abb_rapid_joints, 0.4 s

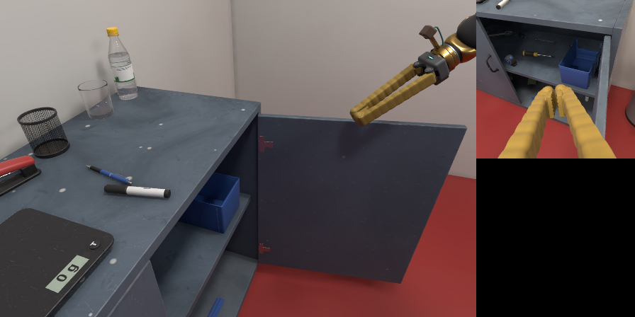R joints 53 32 126 -98 -55 26, 646 -393 826, 71 41 -57, 51 -86 0, 0. Camera 659 410 1213, 32 -76 -57, -93 -37 -4
MoveAbsJ [52.7,32.2,126.2,-98.3,-55.3,26.0], vmax, fine, tool0;
g_MoveTo 0.0;

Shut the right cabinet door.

MoveAbsJ [58.5,36.7,113.2,-115.9,-64.4,33.4], vmax, fine, tool0;
